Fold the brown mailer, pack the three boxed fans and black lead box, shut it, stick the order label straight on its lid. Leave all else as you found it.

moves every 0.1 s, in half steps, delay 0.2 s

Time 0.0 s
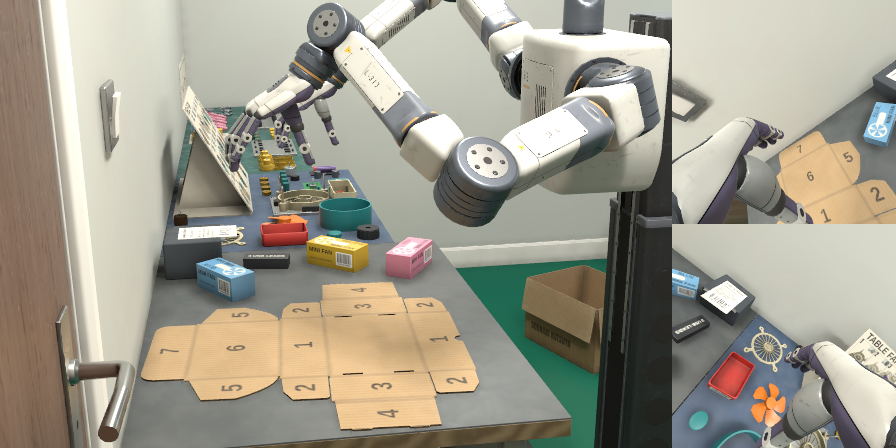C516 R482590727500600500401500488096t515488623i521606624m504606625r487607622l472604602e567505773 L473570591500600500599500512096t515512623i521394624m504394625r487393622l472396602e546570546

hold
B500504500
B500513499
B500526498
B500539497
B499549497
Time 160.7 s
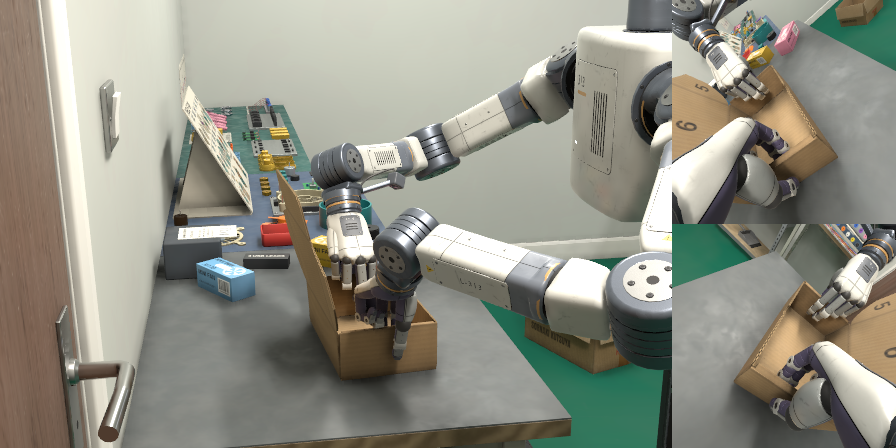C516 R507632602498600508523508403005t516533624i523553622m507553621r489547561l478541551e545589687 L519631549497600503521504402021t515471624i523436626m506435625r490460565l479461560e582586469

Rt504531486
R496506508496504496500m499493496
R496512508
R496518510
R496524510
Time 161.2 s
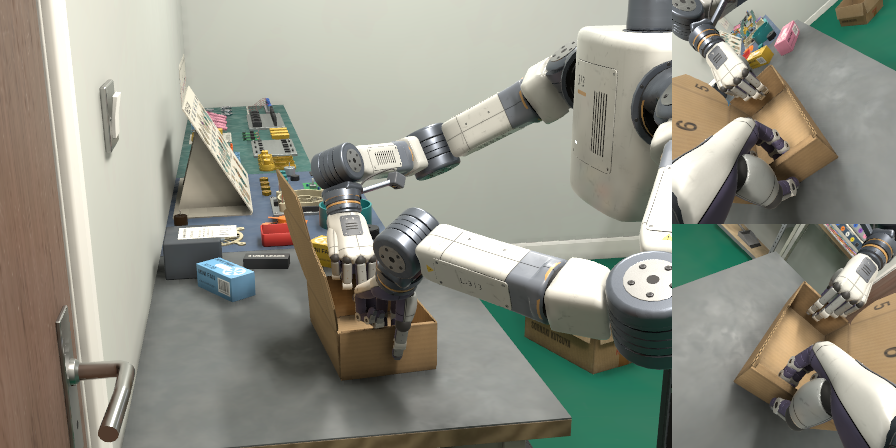C516 R507632602498600508523508403005t516533624i522553622m506553621r489548561l478541551e545589687 L519631549497600503521504402021t515471624i523436626m506435625r490460565l479461560e582586469

R496528510 Lr500500505
R496532510t503532485m500495497
R496534510
hold
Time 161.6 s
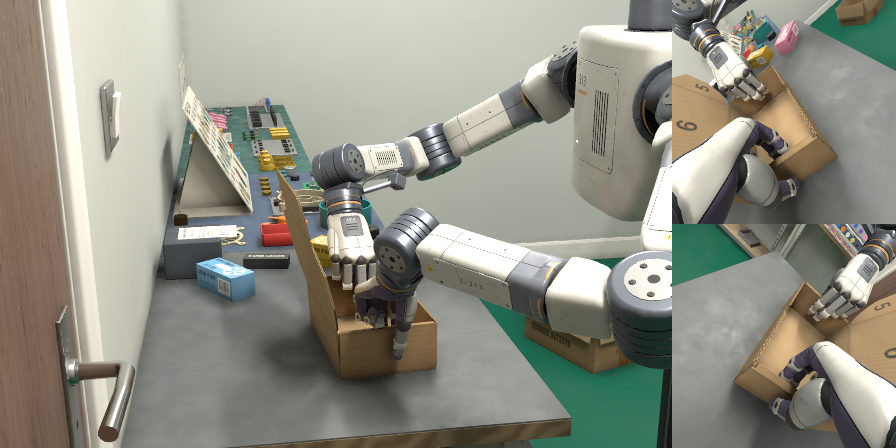C516 R507632602497600507523508403005t516533624i522552622m506552621r489547561l478541551e545589687 L519631549497600503521504402021t515471624i523436626m506435625r490460566l479461560e582586469

Rr501498499
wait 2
Rt503532486i500495498m499496498
R498536510t503530487i500496499m499497499
R498540510i500497499 Lr499501505
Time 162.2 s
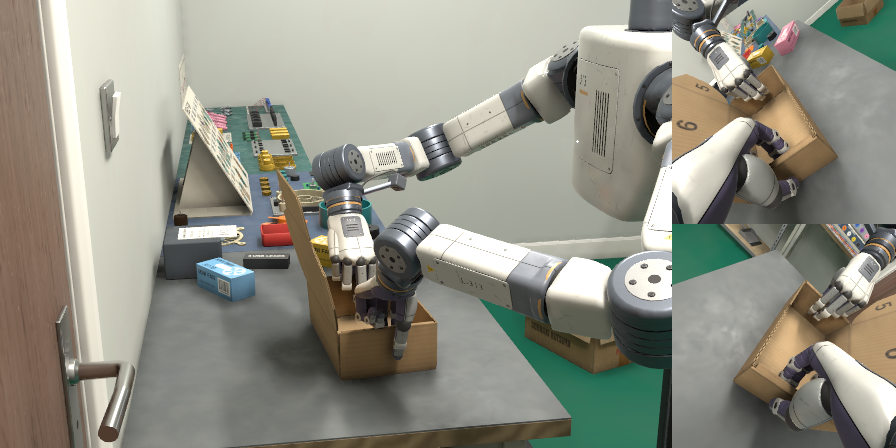C516 R507632602496600508523509403004t516532624i522552622m506552621r489547560l478541551e545589687 L519631549497600503521504402021t515471624i523436626m506435625r490460566l479461560e582586469

R498540508t502529488m500498499
R498542508t502528488
Ri499498499 Lr500501504
R498542510 L504528496
R498542510t502528489r500498499
hold
Rm500499500 Lr501501504
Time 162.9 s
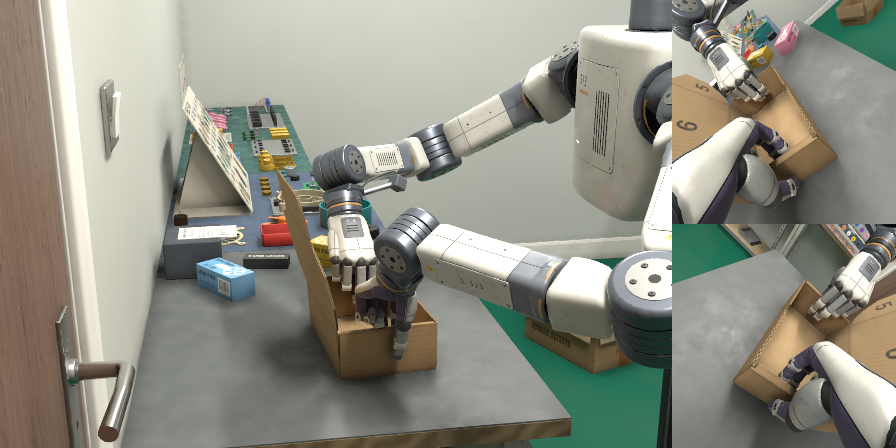C516 R507632601496600508523509403005t517531624i522551622m505551621r489546560l478541551e545590687 L519631549497600503521504402021t515471624i523436626m506435625r490460566l479461560e582586469

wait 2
R498540510494504494500t502531487i500497499m500498499
R500532510492504504500t503533486i500496498m500496498 Lr500500504
R502522512490504516500t503533485
R504516512487502524500t502533485i499495498
R504512508485502526500
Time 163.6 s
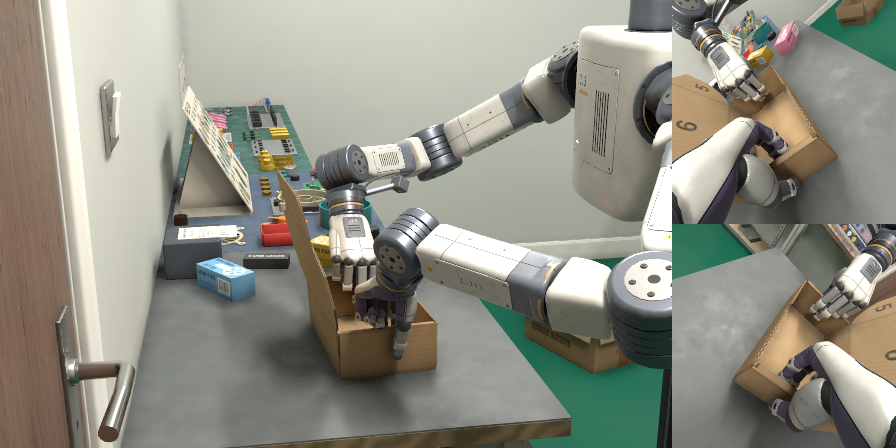C516 R507632602489599507523509403004t517533623i522552622m506552621r489546560l478541551e547590689 L519631549497600503521504402021t515471624i523436626m506435625r490460565l479461560e582586469

R504510506485502526500m500494496
R504508504485500526500t502527488i499491496m499491495r500499499 Lr500501506
R502506508480500517500
R500506510476500509500i498489495m499489494r500499498
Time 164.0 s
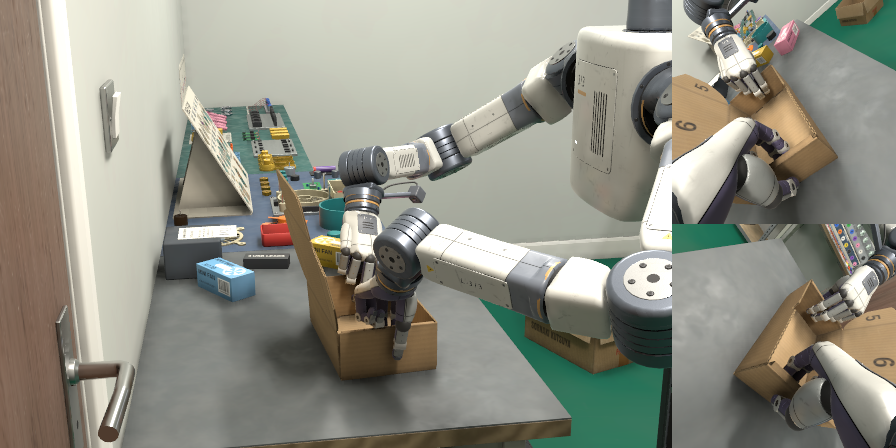C516 R507632603470596498521504402003t517537622i523555623m506556623r489545559l478541551e554591696 L519631549497600503521504402021t515471624i523436626m506435625r490460564l479461560e582586469

R500506508482500504500
Rt503524489m500487492
Lr499500506
hold
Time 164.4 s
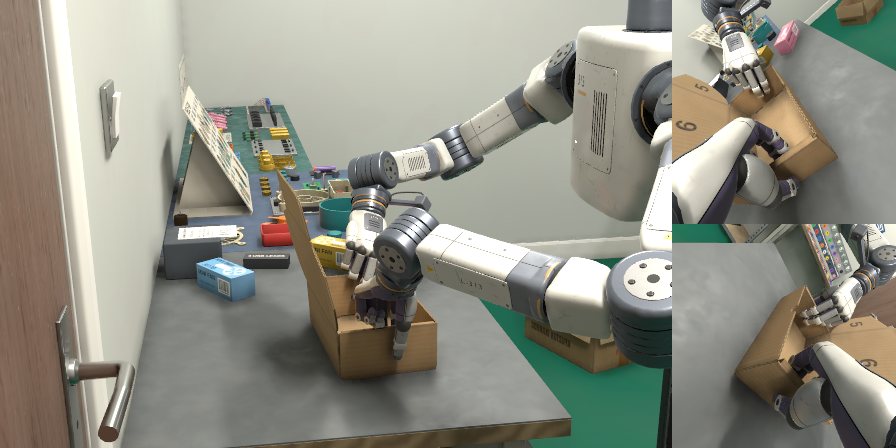C516 R507632603467593486521493403003t516538622i522556623m505557624r489544557l478541551e559592701 L519631549497600503521504402021t515471624i523436626m506435625r490461565l479461560e582586469

hold
R496506502502500498500t504521490r500499499 Lr500500507
R494510502502500492500t504519492i499489496m502488493
R494516500502500484500t503517493i499490496m502489493
R492522500505500480500t503516494m501490494r500500499
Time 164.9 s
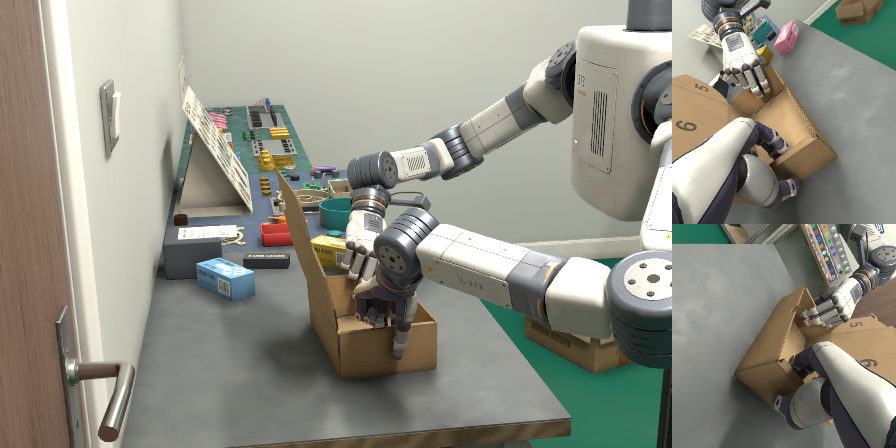C516 R507632603469594487521494403004t516538622i522556623m505557623r489543556l478541551e558592700 L519631549497600503521504402021t515471624i523436626m506435625r490461565l479461560e582586469

R492528502505498480500i499492497
R492532502504500486500t502519492i500495498m499495498
R492536504 Lr500500506
R494538504
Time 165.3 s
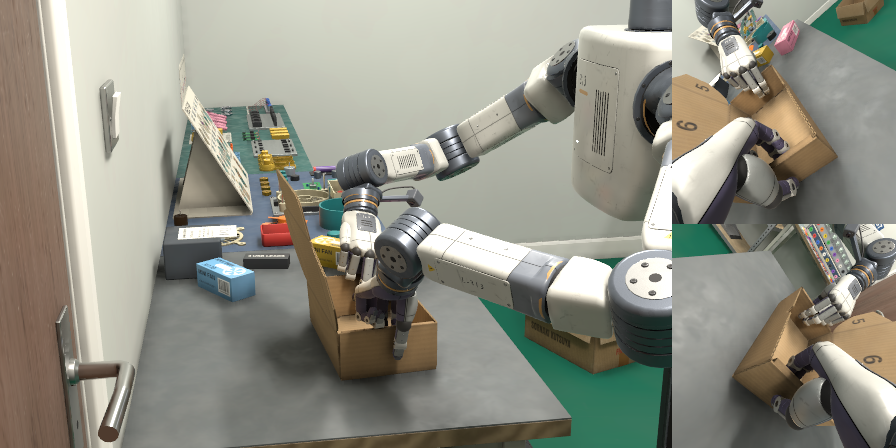C516 R507632603477597488522494403004t516536623i523555623m506556622r490544555l478541551e556592698 L519631549497600503521504402021t515471624i523436626m506435625r490460566l479461560e582586469

R494540504t502519493i499496499
Rm500496498
hold
Rt502518493 Lr501500505
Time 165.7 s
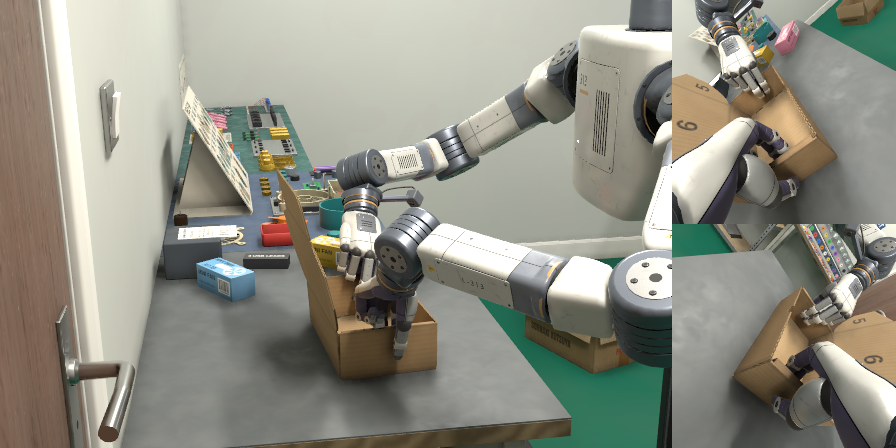C516 R507632603476597489522494403004t516536623i522555623m506556623r490544555l478541551e556592698 L519631549497600503521504402021t515471624i523436626m506435625r490460566l479461560e582586469

hold
hold
Lr500500505
R494540504
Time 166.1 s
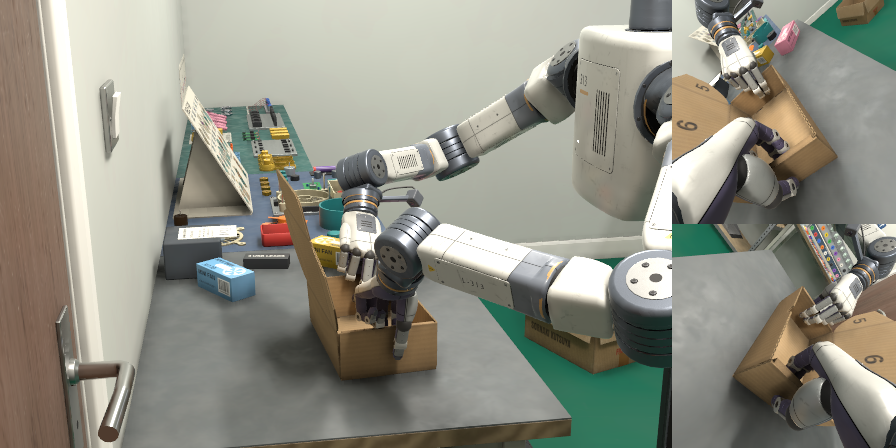C516 R507632603477597489522494403004t516536623i522556623m506556623r490544555l478541551e556592698 L519631549497600503521504402021t515471624i523436626m506435625r491460566l479461560e582586469

hold
hold
Lr499500504
hold
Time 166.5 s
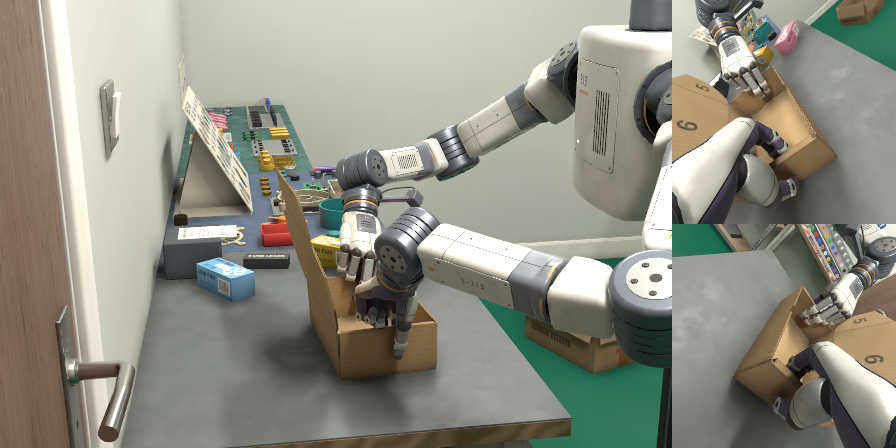C516 R507632603476597489522494403005t515536623i522556623m506556623r490544555l478541551e556592698 L519631549497600503521504402021t515471624i523436626m506435625r491460566l479461560e582586469

hold
hold
hold
hold
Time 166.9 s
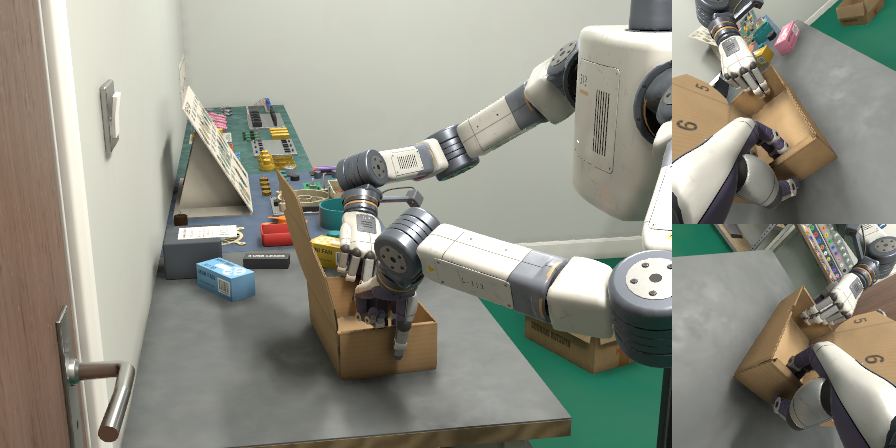C516 R507632603477597489522494403005t515536623i522556623m506556623r490544555l478541551e556592698 L519631549497600503521504402021t515471624i523436626m506435625r490460566l479461560e582586469

Rt502517493i500496498
R494544502t502517494
R494546502t502516494m499496498 Lr500501504
R496548502i499497499
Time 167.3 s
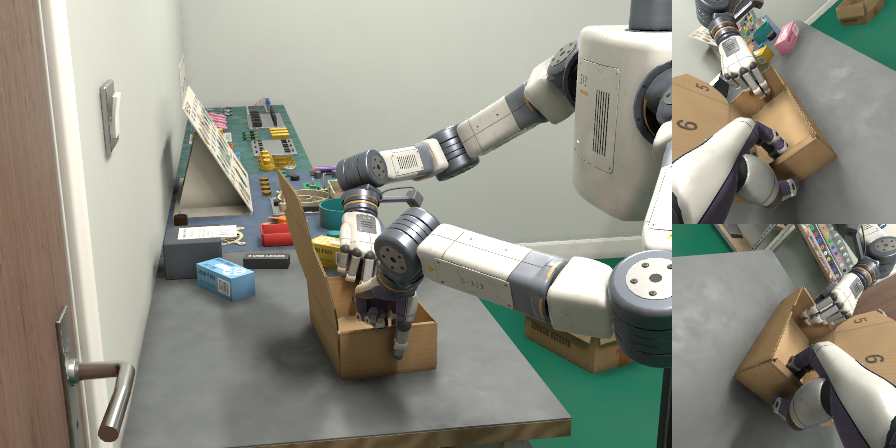C516 R507633603476597489522494403005t515536623i523555623m506556623r490544555l478541551e556592697 L519631549497600503521504402021t515471624i523436626m506435625r490460566l479461560e582586469

R496548500m500497498
R496550500
R498550500 L502528496
R498548500
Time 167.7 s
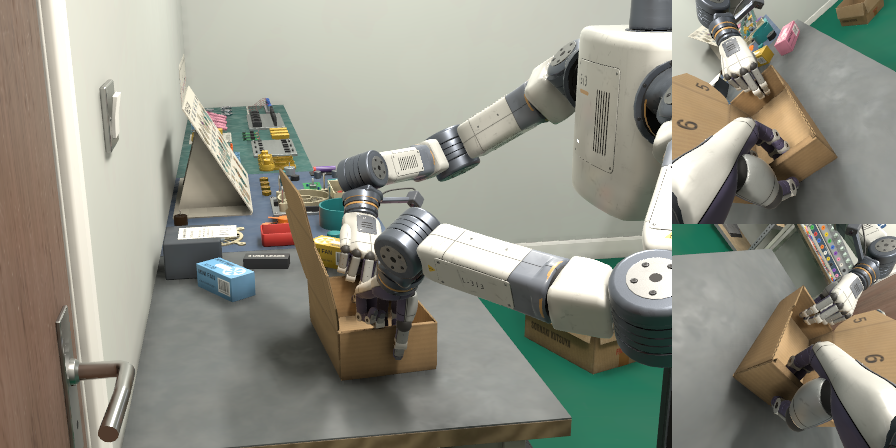C516 R507633603476596489521494403005t515535623i522555623m506555622r490544555l478541551e556592697 L519631549497600503521504402021t515471624i523436626m506435625r490460565l479461560e582586469

R498548500
hold
R498548500t502517494
L502528496r500500505
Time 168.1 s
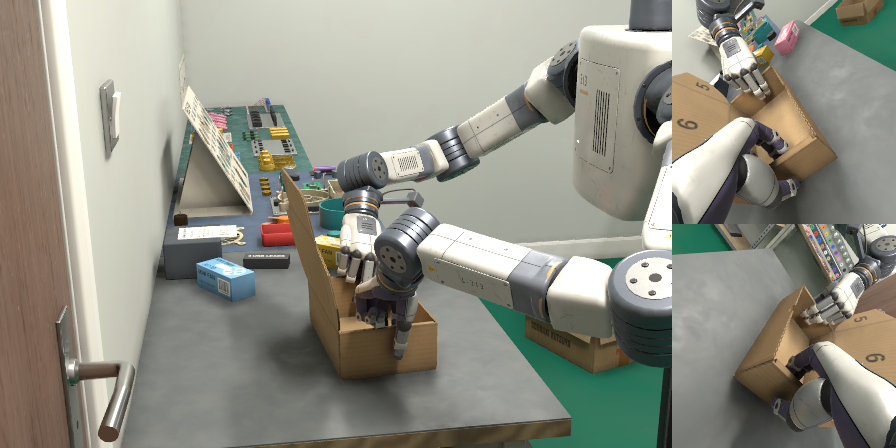C516 R507633602476596489521494403005t515535623i522555623m506555622r490544555l478541551e556593697 L519631549497600503521504402021t515471624i523436626m506435625r490461565l479461560e582586469

Rm499498499 Lr500500506
hold
hold
Rm500498499
R498550504
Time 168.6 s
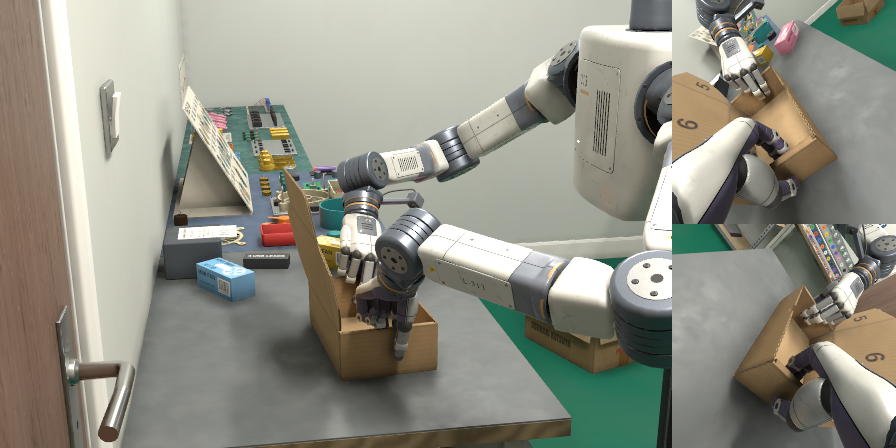C516 R507633602476596489521494403005t515535623i522555623m505555622r490544555l478541551e555593697 L519631549497600503521504402021t515471624i523436626m506435625r490461564l479461560e583586469

Lr500499507
hold
R500546504t501510497i500499500m500499500 L498526498
R500536504502498492500t500502500i500499500 L500520498
R502528504t500498500i500502500m500502500 L500514496498498494500r499499508
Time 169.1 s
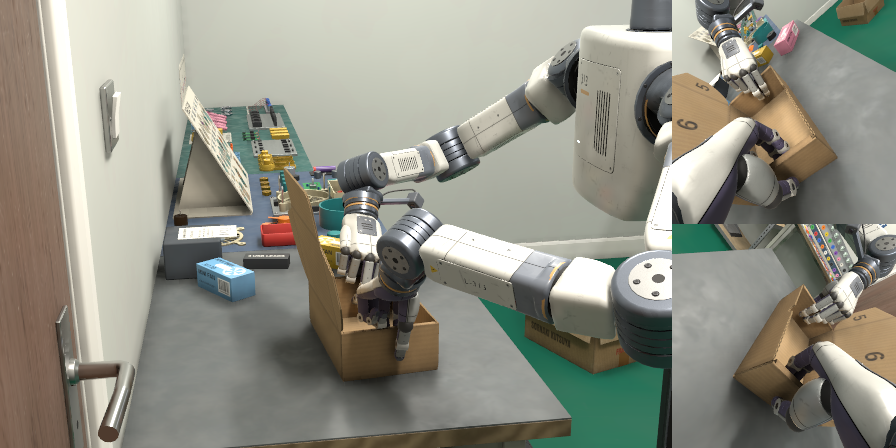C516 R507633602476596489521494402006t515535623i522555623m506556622r490544555l478541551e555593697 L519631549497600503521504402021t515471624i523436626m506435625r490461564l479461560e583586469

R502518504500498494500t500497500i500504500m500504500 L500510496
R502508506 L500504496
R502498508i500502500m500502500 L500500496r500499505
R502494508 L500496496
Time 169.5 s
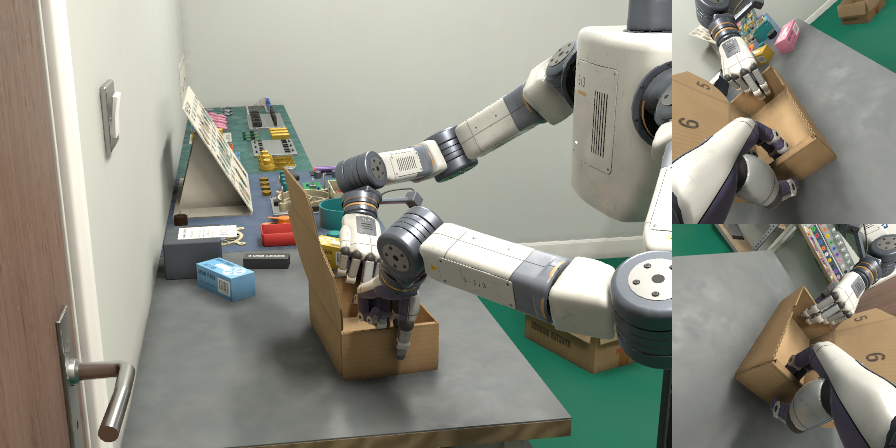C516 R507633602477597489523494403012t515532623i522558623m506559623r490544555l478541551e555593697 L520630548498600503522503403021t515471624i523436626m506435625r490461568l479461560e583586468

Rt500499500m500501500 Lr500499503
R500498500i500501501m500502501r500499501l500499501 Lr500499502
Lr500501500
Rr500499502l500500501 Lr500501499
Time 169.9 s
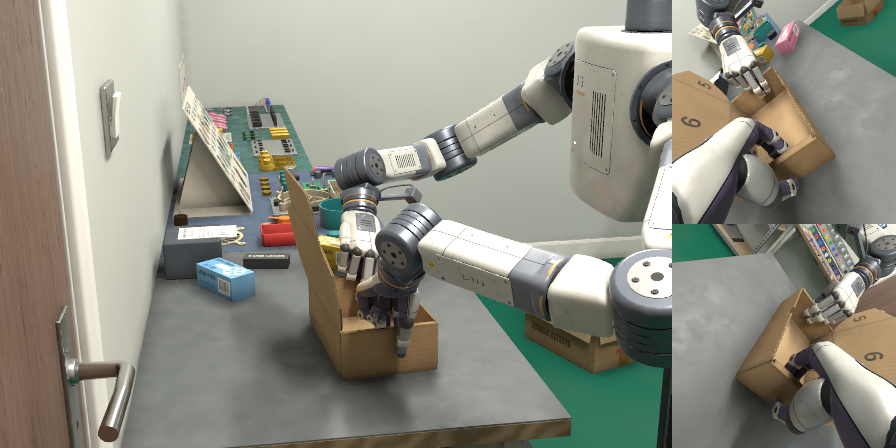C516 R508632603479597489523494403014t515531623i522559623m506560623r490543556l478541551e556592698 L520629548499600502522503403021t515471624i523436626m506435625r490460572l479461560e583585468

Rt500498501i501503501m500502501r500500503l501500502 Lr500501498
Ri501504501m500503501r500499503l501499505 Lr500501498
Rt500498501i501504501m500504501r501497504 Lr500500498
R502502502i501503501r500498504l500500503 Lr500500498
Rr500499504l501500502 Lr500500498
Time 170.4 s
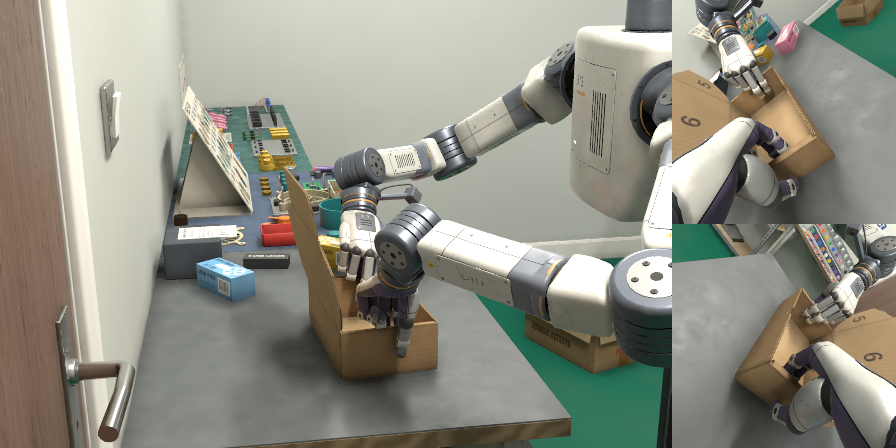C516 R508632603479597489523494403020t514529624i523563625m506564624r490541560l478540556e555592698 L520630547500600502522503403021t515471624i523436626m506435625r490461570l479461560e583585468

Rr500500502 Lr500500498
Ri500501500m501500501r500500502l501500502
Rr500500502
Rr500500502l500500501 Lr500499499
R500496500r500500502l500499501 L500496500
R500486500r500500502e498482500 L500484500r500499499e502482498
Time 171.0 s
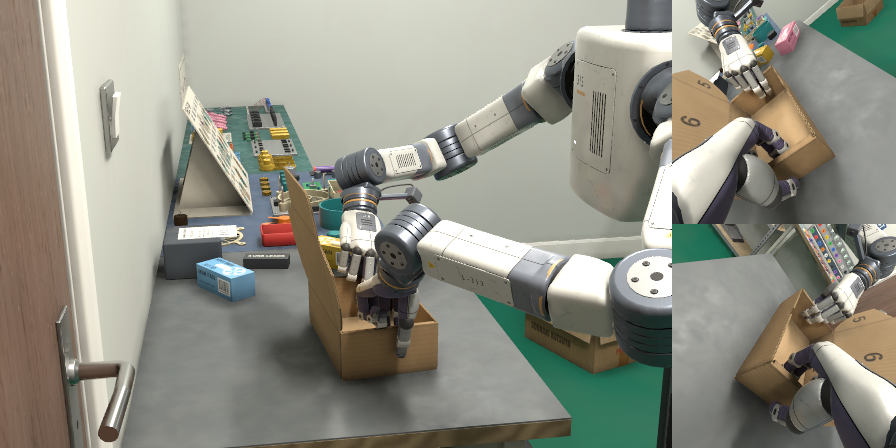C516 R508632603479597489523494403022t514528624i524566626m507566625r490540565l479540559e556592698 L520630548500600503522503403021t515471624i523436626m506435625r490461568l479461560e583585468

R500470500e498466498 L500468498e502466498
R500454500e498454498 L500454500e500454500
R500446500e498452500 L502446500e500452500
R500446500e498452500 L500446500e500452500
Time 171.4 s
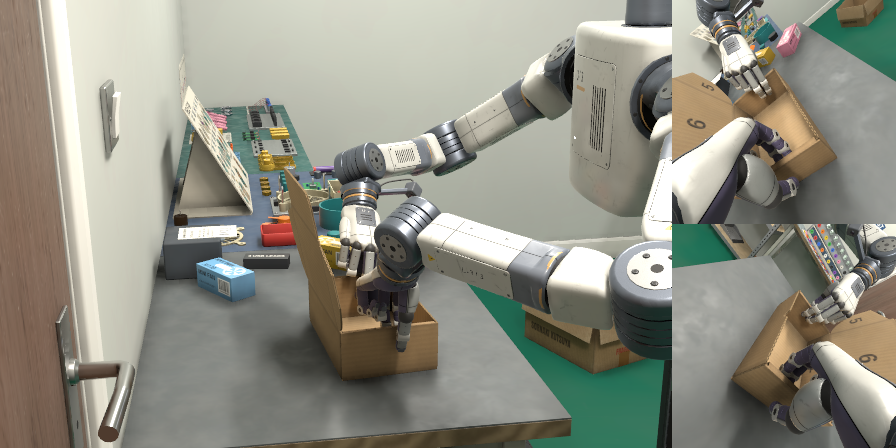C516 R508627603479597489523494403022t514528624i524566626m507565626r490540566l479539560e556586698 L520625547500600503522503403021t515471624i523436626m506435625r490460567l479461560e583579468

R500454500e498454500 L500454500e500454500
R500458500e500458500 L500458500e500456500
R500460500e500458498 L500460500e500458500
R500456500e500456498 L500456500e500456500
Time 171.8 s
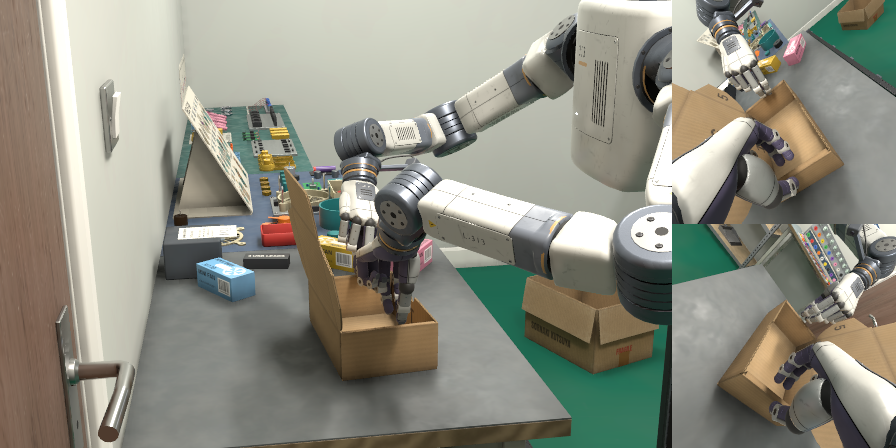C516 R508617603479597489523494403022t514528624i524566626m507565626r490540567l479539560e555576698 L520614547500600503522503403021t515471624i523436626m506435625r490460567l479461560e583570468

R500456500e500456498 L500456500e500456500
R500458500e500456498 L500458500e500456500
R500458500e500456500 L500458500e500456500
R500462500e500456500 L500462500e500458500
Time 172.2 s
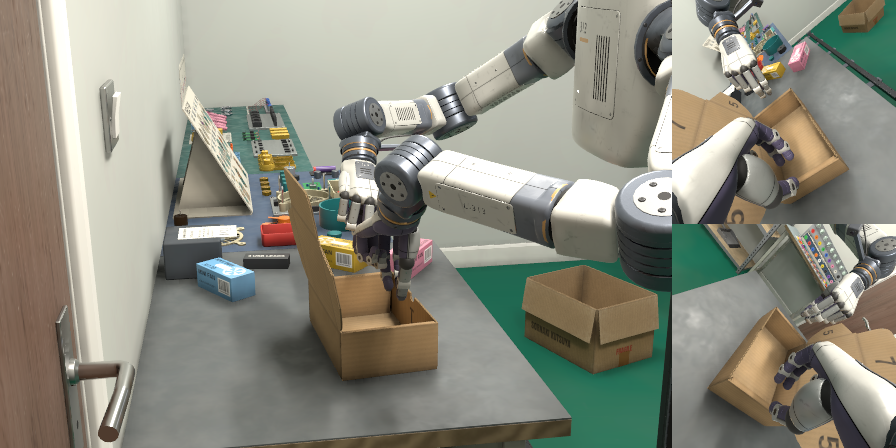C516 R508607603479597489523494403022t514528624i524566626m507565626r490540567l479539560e555567698 L520605547500600503522503403021t515471624i523436626m506435625r490460567l479461560e583561468

R500472500e502462498 L500472500e502462502
R500486500 L500486500
R500496500
hold
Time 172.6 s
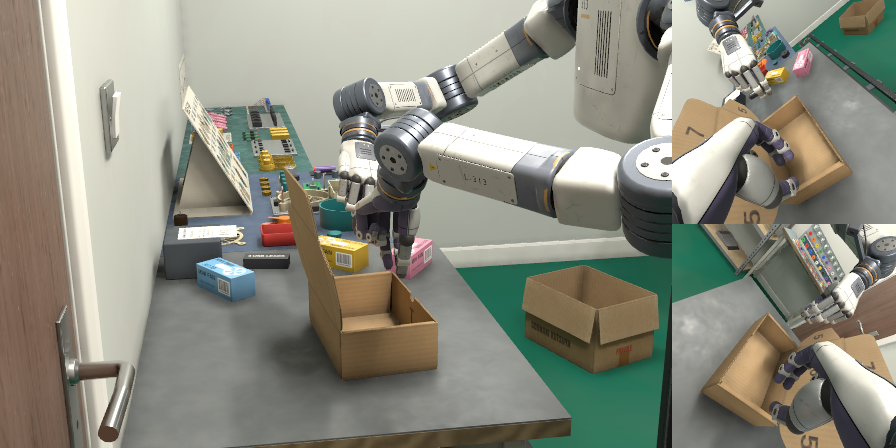C516 R508600603479597489523494403022t514528624i524566626m507565626r490540567l479539560e556560698 L520598547500600503522503403021t515471624i523436626m506435625r490460567l479461560e583553468

hold
hold
hold
R493516554504514502500 L502502484508490494500t500503500i500497500m500497500
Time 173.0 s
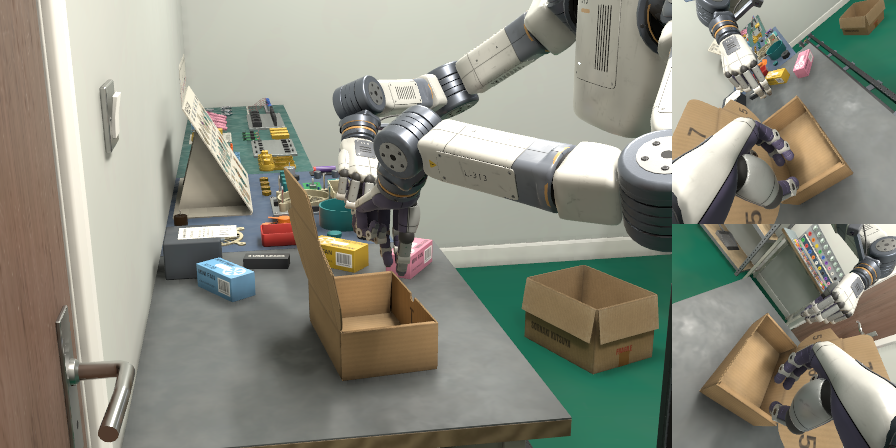C516 R508600603479597489523494403022t514528624i524566626m507565626r490540567l479539560e556560698 L520598547500600503522503403021t515471624i523436626m506435625r490460567l479461560e583554468

R485536606506528502500 L503508468518480489500t500506500i500494500m500494500
R482546636508536504500 L507510458522474485500
R480542628506536504500t501498501i500502500m500502500 L507508460522474485500t500504500i500495500m500496500
R467532603506534504500 L507510458522476485500t500504500i500496500m500496500
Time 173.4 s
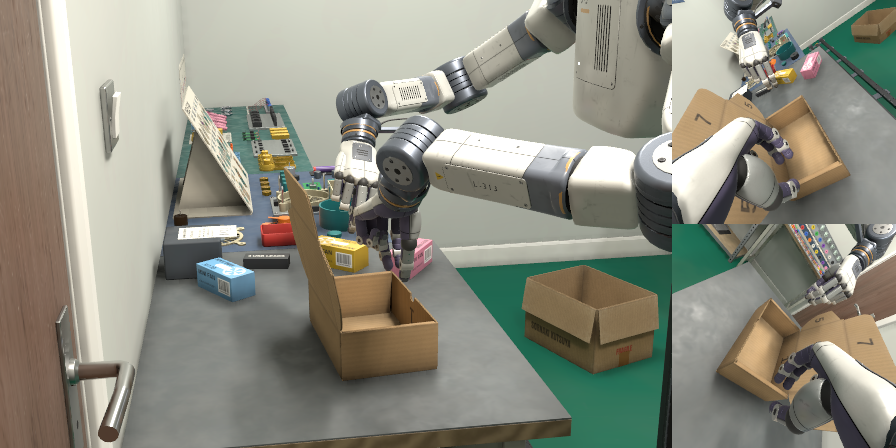C516 R505607624475597497504498400023t514528624i524566626m507565626r490540567l479539560e565557708 L521599542506599515536512407032t515477624i523430626m506430625r490460567l479461560e589553465

R456520567504530502500t500495500i500504500m500505500 L505512458520476485500t500505500i500495500m500495500
R447510535504526500500 L503514456520476483500t500506500i500495500m500495500
R446506515502522500500t500496500i500504500m500504500 L505514458522476483500i500496500m500496500
R442500504500520500500t500496500i500504500m500504500 L507512458522474485500t500505500i500495500m500495500
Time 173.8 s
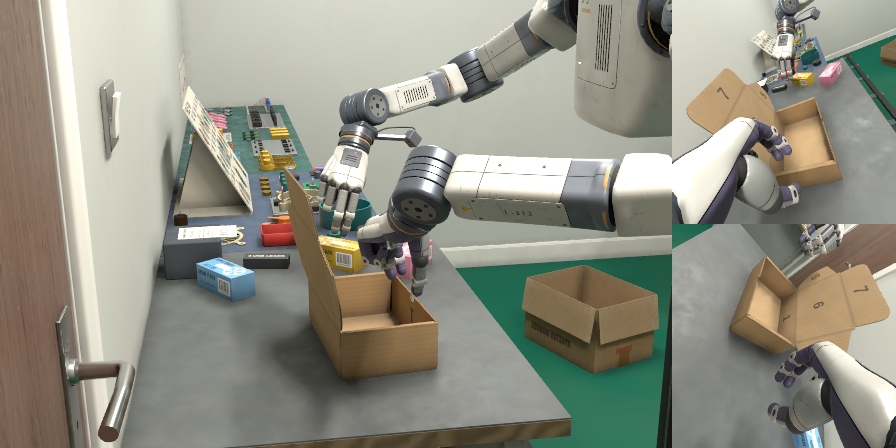C516 R497611637475597504485500401031t515524624i524569626m507570626r490540567l479539560e570554713 L522601535513595529551519416041t515481624i523425626m506425625r490460567l479461560e597552462

R440496500500520500500t500495500i500505500m499505500 L509510458520474485500t500505500i500496500m500495500
R438496498500520502500t500495500i500505500m499505500 L509512460520476485500t500506500i500495500m500495500
R438498496500520502500t500496500i500504500m500504500 L507512462520478487500
R438498496500520500500t500495500i500505500m500505500 L503508476514486492500m500498500
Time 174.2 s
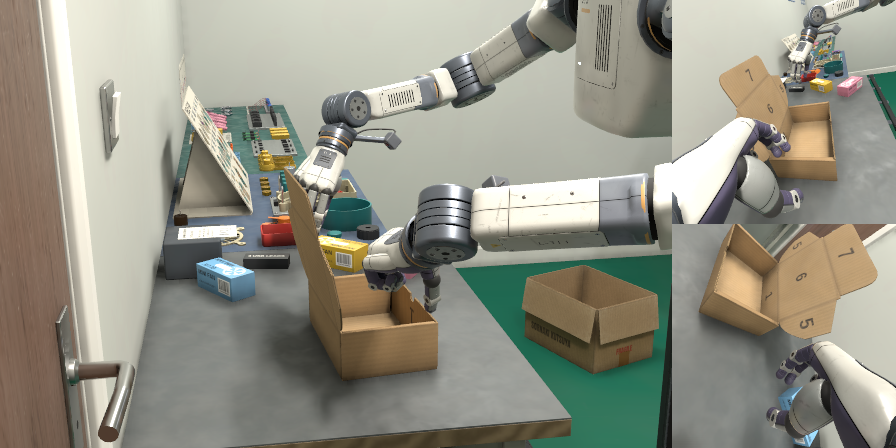C516 R485611637475597508471500404041t515519624i524575626m506575626r490540567l479539560e565557708 L524603527516587546567524430053t514487624i523420626m506419625r490460567l479461560e605551460

R438496498502522500500t500495500
R438496498502522500500t500494500i500505500m500505500 L500500500
R438496498500520502500i500504500m500504500
R436498498500520502500t501494500i500506500m500506500
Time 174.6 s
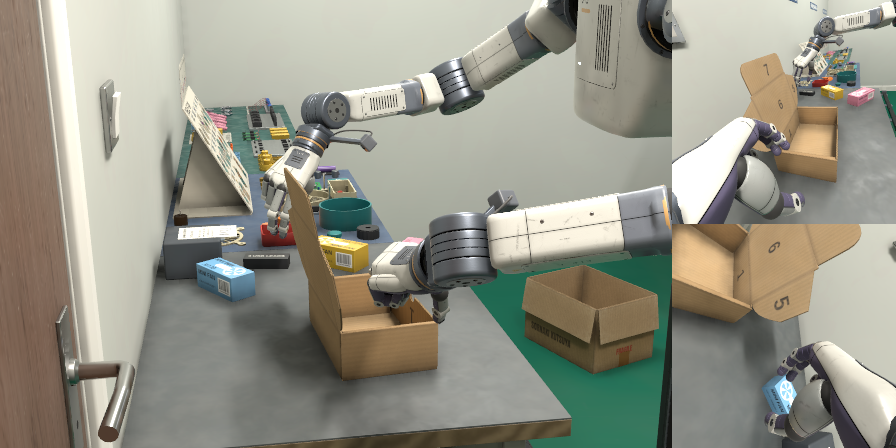C516 R471610637478597512455501411054t514512625i524581626m506581626r490540567l479539560e558559701 L524604524516584553572526436057t514489624i523418626m506417625r490460567l479461560e607551459

R436498498500520500500
R438496498500520500500t500494500i500506500m500506500
R440498498500520500500t500495500i500505500m500505500e465492461
R444502498502520502500t500494500i500506500m500505500
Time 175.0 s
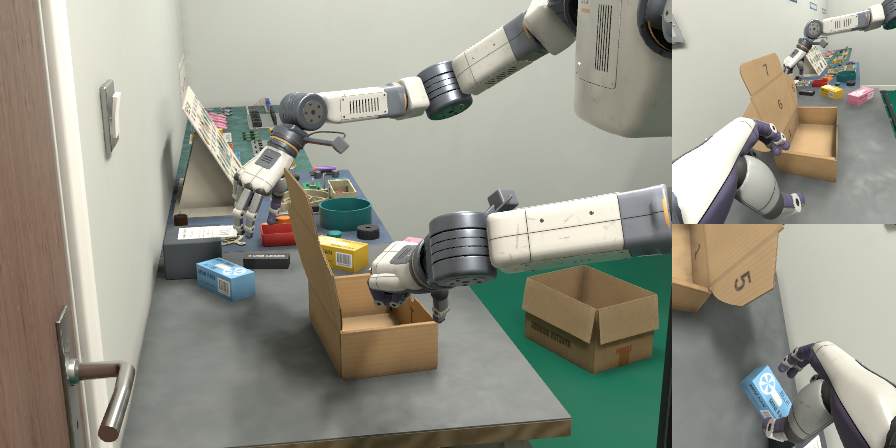C516 R459610637479597514444500417064t515507625i524586626m506587626r490540567l479539560e551560693 L524604524516584552572526436057t514489624i523418626m506417625r490460567l479461560e607551459

R450512499502522502500t500495500i500505500m500504500
R456538497500528502500
R462558497500532500500
R478548499500522500500
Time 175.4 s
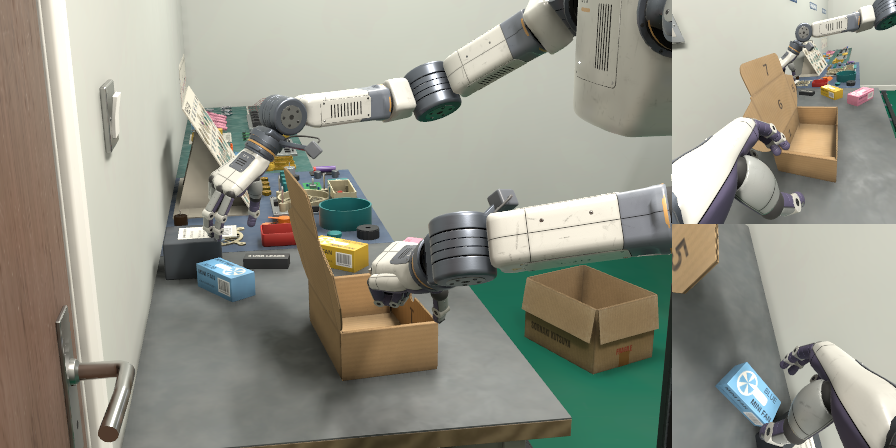C516 R449613637482597518431500427077t515501625i524593626m506592626r490540567l479539560e545559684 L524604524516584552572526436057t514489624i523418626m506417625r490460567l479461560e607551459

R492520500
hold
hold
R502500500
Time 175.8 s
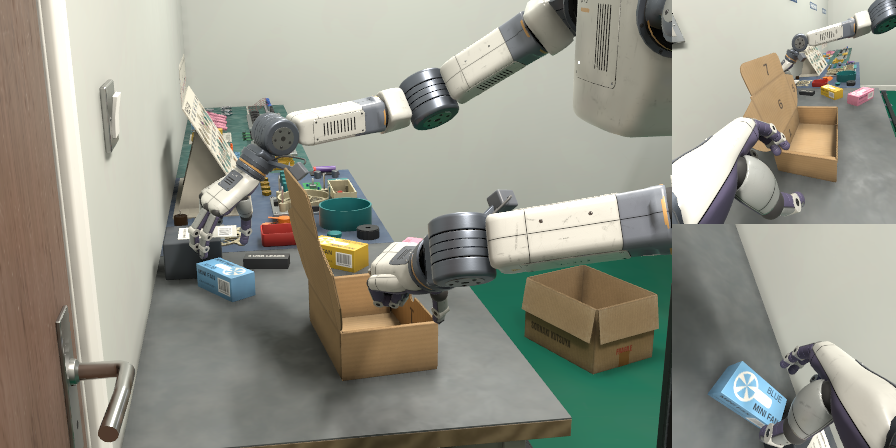C516 R446619636484597520425500434078t515500625i524593626m506593626r490540567l479539560e544561679 L524604524516584552572526436057t514489624i523418626m506417625r490460567l479461560e607551459

hold
R500506500
R498532504
R496560506500502500500
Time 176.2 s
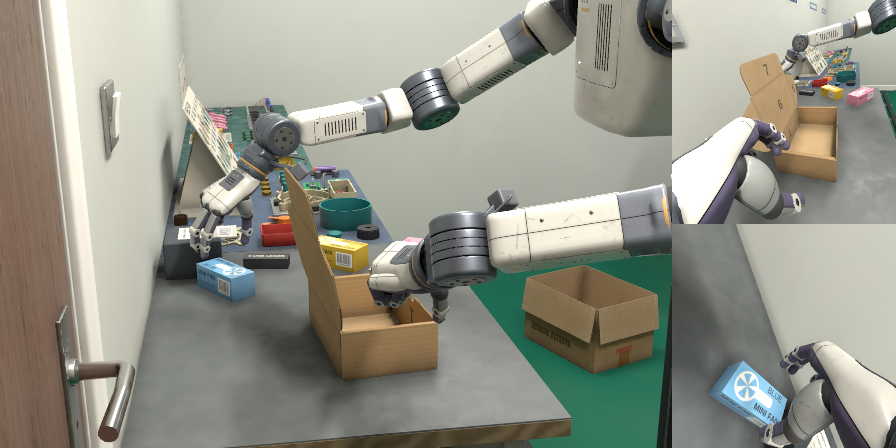C516 R446619636483597520425500434078t515500625i524593626m506593626r490540567l479539560e544562680 L524604524516584552572526436057t514489624i523418626m506417625r490460567l479461560e607551459

R498568504
R498558502
R500534500
R500512500
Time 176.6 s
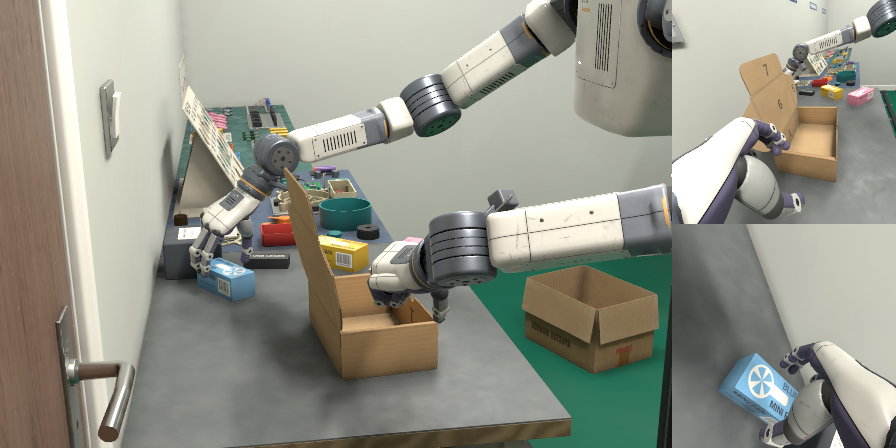C516 R445631637484597520424501435078t515500625i524593626m506593626r490540567l479539560e544565675 L524604524516584552572526436057t514489624i523418626m506417625r490460567l479461560e607551459

hold
Rt500503500i500497500m500498500
Rt500504500i500499500r500500499l500500499
Rt500502500i500498500l501500500
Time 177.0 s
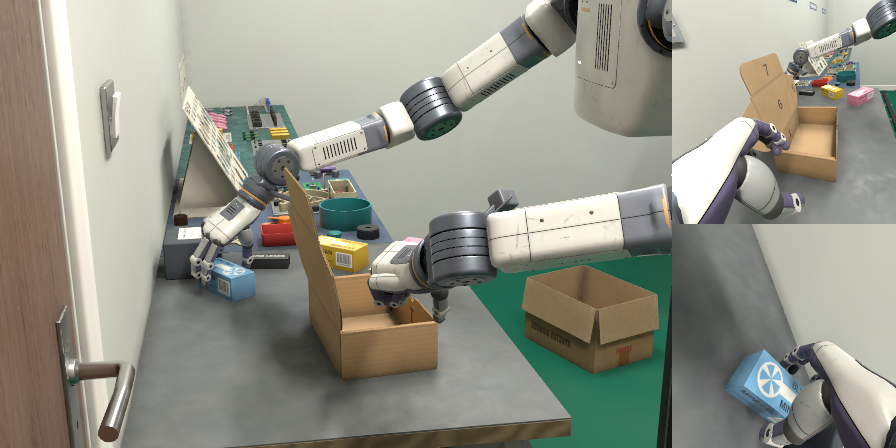C516 R445633637483597520424500435073t515503625i524592626m506591626r490540566l478539559e544565674 L524604524516584552572526436057t514489624i523418626m506417625r490460567l479461560e607551459

Rt500504500m500498499l500500499
Rt500503500i500497500m500497500l501500500
Ri500497500
Rt500504500i500499500m500498500
Rt500500499i500498500
Rt500504500i500499500m500497500
Rt500501500i500497500
Rt500504500i500499500m500498500
Rt500509500i500496500m500496500r500501498l500501498
Rt500502500i500496500m500497500r500501500l499500500
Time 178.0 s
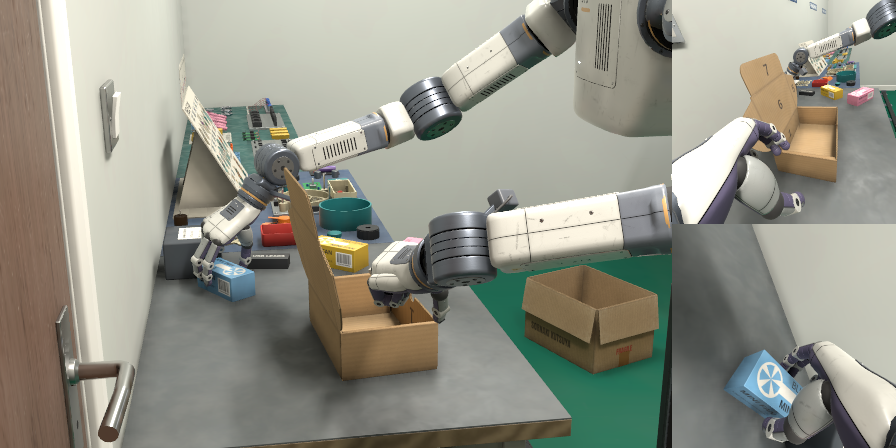C516 R445633637483597520424500435061t515510624i524587626m506585625r490540566l479539559e544565674 L524604524516584552572526436057t514489624i523418626m506417625r490460567l479461560e607551459

Rr500500501l500500501
Rt500503500i500499500m500498500r500500501l500500501
Rt500509499i500498499m500496499r500500498l500500499
Rt500501500i500496500m500497500r499500500l501500500
Rt500502500i500498500m500498500l501500500
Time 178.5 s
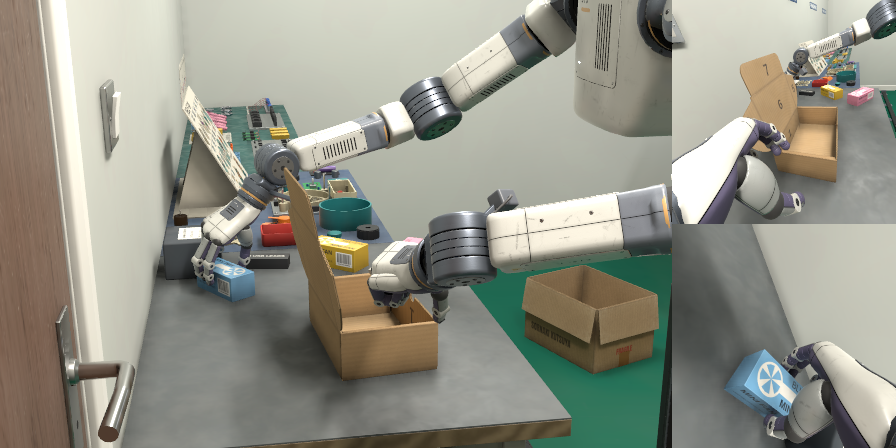C516 R445633637483597520424500435053t515514624i524583626m506582625r490540566l479539559e544565674 L524604524516584552572526436057t514489624i523418626m506417625r490460567l479461560e607551459

Rt500499500i500495500m501500500r500500501l500500501
Rt500505500i500498500m500499500
Rt501511499i500496500m500496499r500500498l500500498
Rt501516498i499495500m499493499r500500497
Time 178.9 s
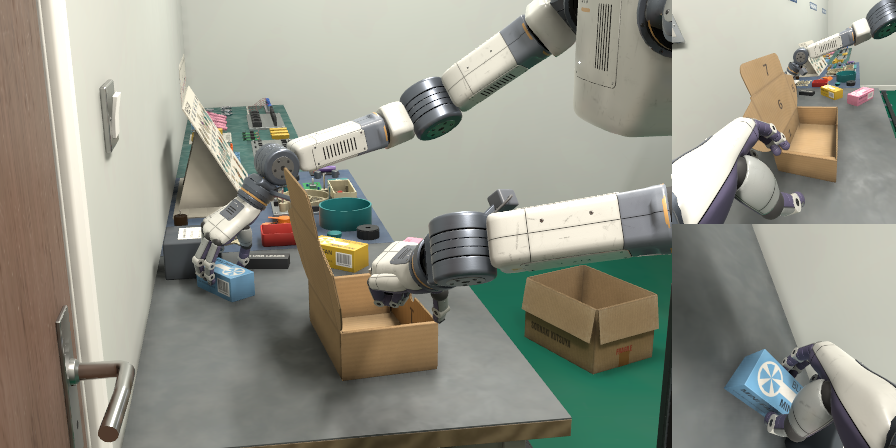C516 R445633637483597520424500435050t515515624i524579625m507581625r490540566l479539560e544565674 L524604524516584552572526436057t514489624i523418626m506417625r490460567l479461560e607551459

Rl501501497
Rt501514498i499492499m500492499r500500497l501501497
Rr500500497
Rl500500498
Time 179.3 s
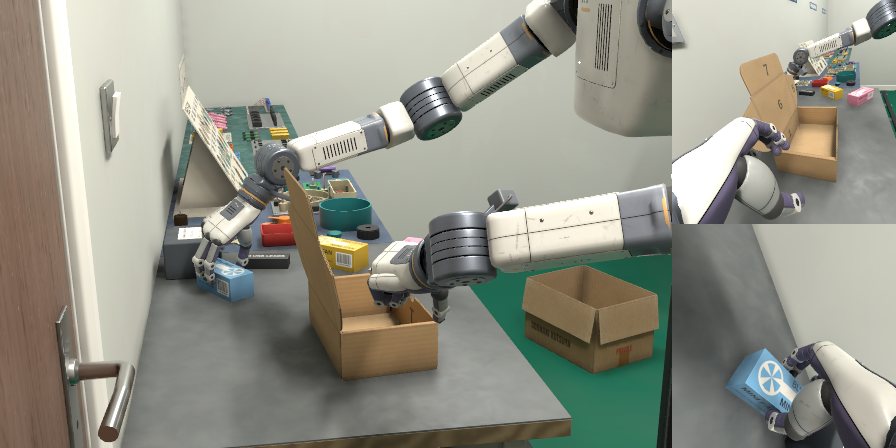C516 R445633637483597520424500435047t515518624i523580626m506580625r490540562l479540556e544565674 L524604524516584552572526436057t514489624i523418626m506417625r490460567l479461560e607551459

Rr500500497l500500498
hold
Rr500501497l500501498
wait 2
Rt500515497r500501499l500501498
R500498500
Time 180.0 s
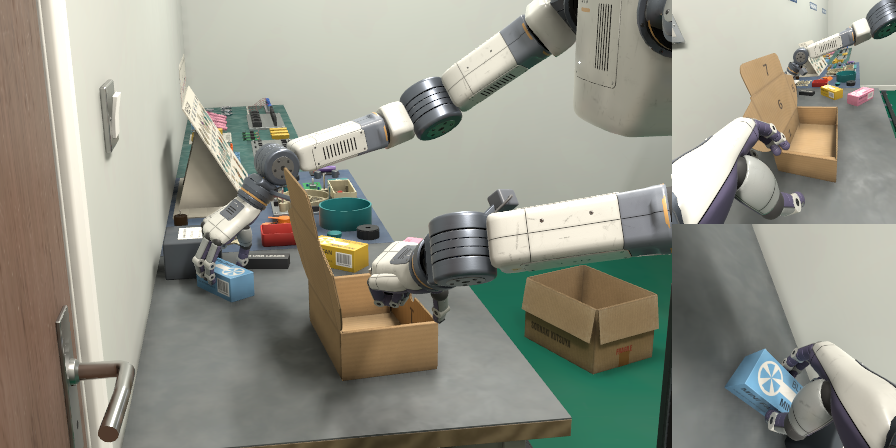C516 R445633637483597520424500435047t515518624i523579625m506579625r490541557l478542551e544565674 L524604524516584552572526436057t514489624i523418626m506417625r490460567l479461560e607551459

hold
Rr499501499
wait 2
R500462500
R500426500
R502406500
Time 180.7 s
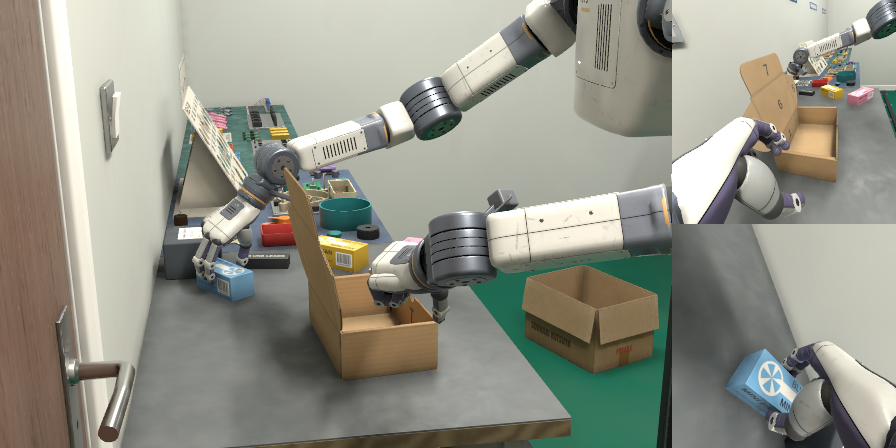C516 R445632637484597520424501435047t515518624i523579625m506579626r490542556l478542551e544565675 L524604524516584552572526436057t514489624i523418626m506417625r490460567l479461560e607551459

R512416502500498500500
R538434509500486500500e518480561
R570454518500474500500
R603478527500464500500
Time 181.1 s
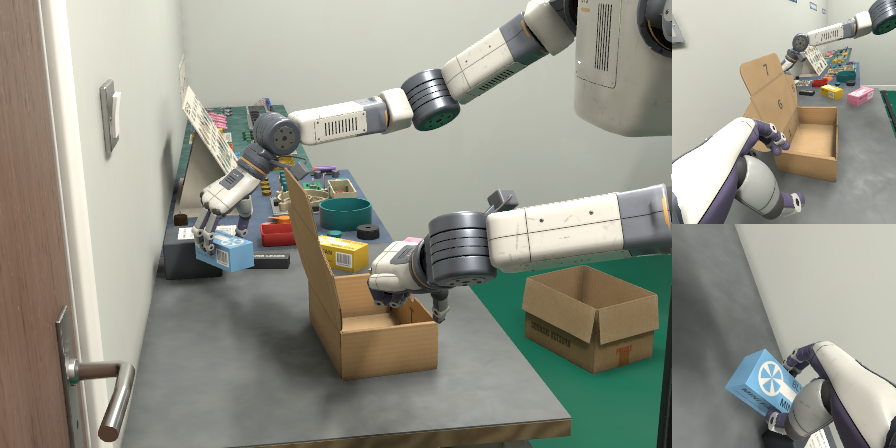C516 R447615637483597520425500434047t515518624i524579625m506579626r489542556l478542551e545560684 L524604524516584552572526436057t514489624i523418626m506417625r490460567l479461560e608551459

R627492534500456498500
R637500536500452498500
R637502534498452498500
R631502526498452498500
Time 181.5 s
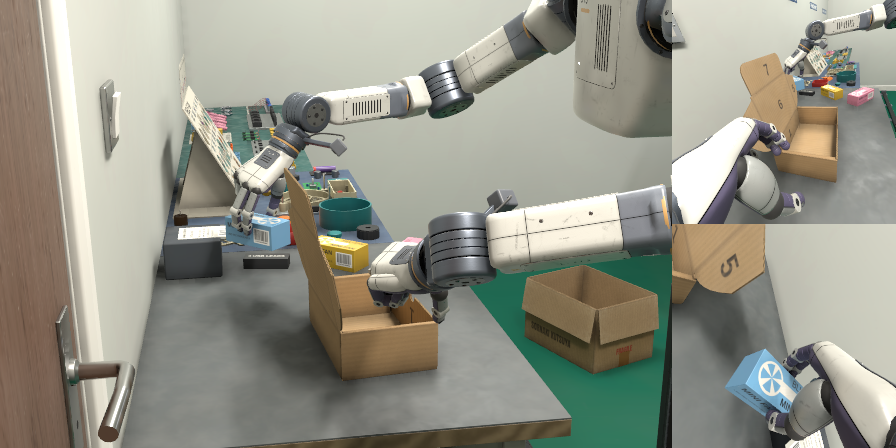C516 R468610643478596515445500416047t515518624i524579625m506579626r489542556l478542551e560557704 L524604524516584552572526436057t514489624i523418626m506417625r490460567l479461560e607551459

R624502513500452498500
R599502477500452498500
R572502436498452498500
R545502395498452498500
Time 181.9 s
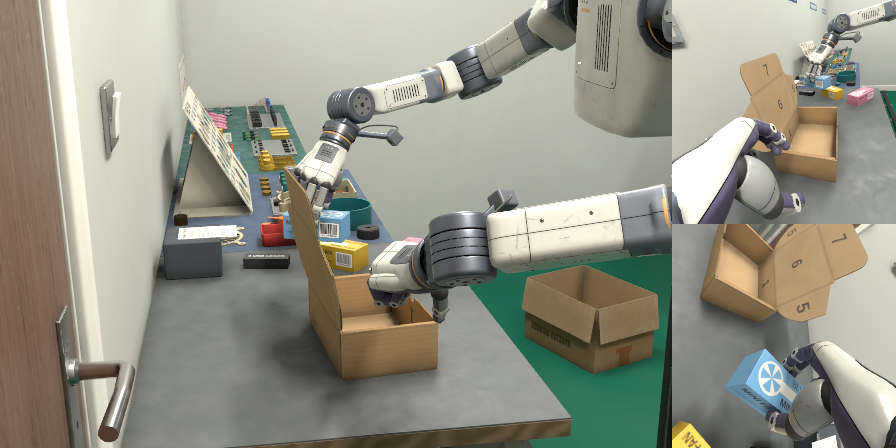C516 R496610645474596506480501402047t515518624i524579625m506579626r489542556l478542551e573551717 L525604524516584552572526436057t514489624i523418626m506417625r490460567l479461560e607551459

R527502375500454498500e444538444
R520500366500458500500e434538430
R520500368500462500500
R521500375500476500500
